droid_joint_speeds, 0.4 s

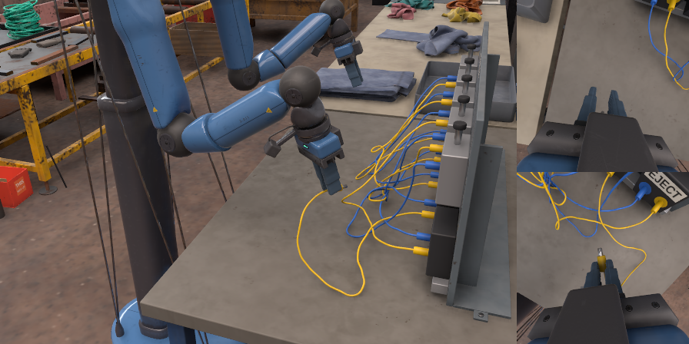R joints 7 8 115 13 -110 -48, 502 -221 165, 23 18 -96, 73 -68 5, 13. L joints 42 1 124 13 -107 -31, 409 440 172, 37 3 -93, 8 -100 0, 24. Torso joints 775. Base. Camera 732 -1136 681, -35 82 -46, 93 37 -4

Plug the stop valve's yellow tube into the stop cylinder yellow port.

[-0.04, 0.42, -0.30, -0.22, 0.08, 1.06, 1.00, 0.00, 0.00, 0.00, 0.00, 0.00, 0.00, 0.74, 0.000, 0.000, 0.000, 0.000]
